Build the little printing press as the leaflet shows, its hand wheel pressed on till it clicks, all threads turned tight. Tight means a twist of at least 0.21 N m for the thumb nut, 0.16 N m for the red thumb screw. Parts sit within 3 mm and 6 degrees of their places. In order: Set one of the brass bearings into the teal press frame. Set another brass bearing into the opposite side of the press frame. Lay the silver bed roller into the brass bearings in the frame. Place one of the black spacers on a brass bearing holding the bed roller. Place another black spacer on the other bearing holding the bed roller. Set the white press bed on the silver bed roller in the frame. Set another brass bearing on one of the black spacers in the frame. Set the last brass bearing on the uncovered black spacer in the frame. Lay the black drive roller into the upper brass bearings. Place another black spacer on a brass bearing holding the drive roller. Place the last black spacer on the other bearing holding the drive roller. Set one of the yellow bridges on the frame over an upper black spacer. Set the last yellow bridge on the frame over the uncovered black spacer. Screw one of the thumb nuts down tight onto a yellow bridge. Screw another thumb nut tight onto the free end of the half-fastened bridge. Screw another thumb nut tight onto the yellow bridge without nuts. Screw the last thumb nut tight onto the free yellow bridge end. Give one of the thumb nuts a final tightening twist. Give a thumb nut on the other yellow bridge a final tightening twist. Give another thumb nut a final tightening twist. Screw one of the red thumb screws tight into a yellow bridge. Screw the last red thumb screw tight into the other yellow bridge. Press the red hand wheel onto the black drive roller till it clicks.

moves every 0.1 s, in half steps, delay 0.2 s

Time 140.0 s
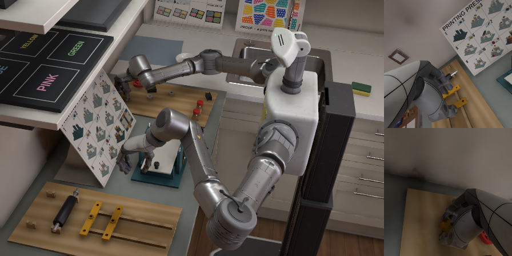C537 R448806703500600500434500575029t515527634i525572635m507573635r489573631e546767722 L479759533500600500598500480034t514475634i525424636m507425635r489424632e545729451

Rt501505500i500493500m500495500r500496500
Ri500494500m500495500r500496500
Rt500499500i500498499m500495500r500496500
Rm500497500r500496500
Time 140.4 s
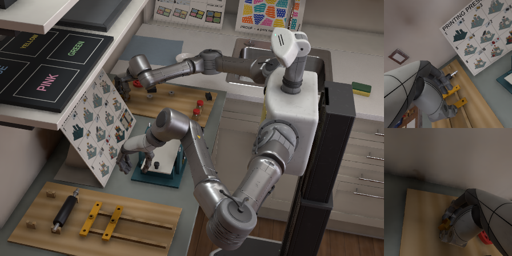C537 R448806704500600500434500575020t515531634i525569636m507566635r489568631e546767722 L479759533500600500598500480034t514475634i525424636m507425635r489424632e545729451

Rt501513497i499491498m500498499r500494500
Rt503524492i498486496m500496497r500495500
Rt504531488i497483494m499493496
Rt503529489i497483494m499492496r500496498
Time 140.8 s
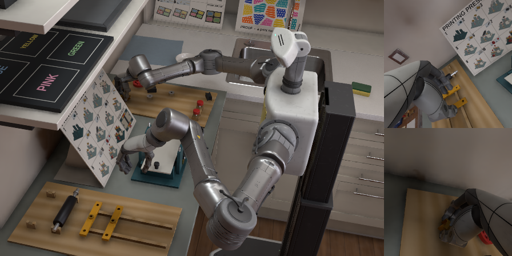C537 R448806703500600500434500575018t515532634i525566636m507564636r489562631e546767722 L479759533500600500598500480034t514475634i525424636m507425635r489424632e545729451

Rt503528490r500494498
Rt503528490
Rt503528490r500496498
R503498502t503528490r500495498
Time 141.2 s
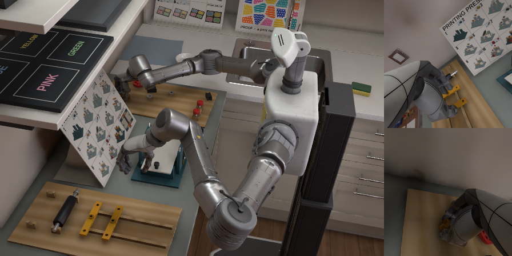C537 R448806703500600500434500575016t516533634i524566636m506564635r489561631e546767722 L479759533500600500598500480034t514475634i525424636m507425635r489424632e545729451

R503484502t502528490
R504464500t502528490r500496498e493478503
R508430491500496500500t502528490e491462506
R514406481500490500500t502528490e494454510
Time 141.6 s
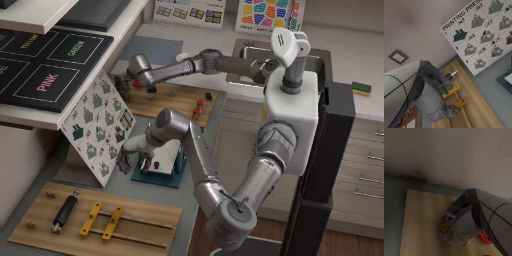C537 R448804703500600500434500575016t516533634i524566636m506564635r489561631e546767722 L479759533500600500598500480034t514475634i525424636m507425635r489424632e545729451

R530412460500472500500t502528490
R544432438500450500500t502528490
R548450431500436500500t502528490
R549464434498432499500t502528489
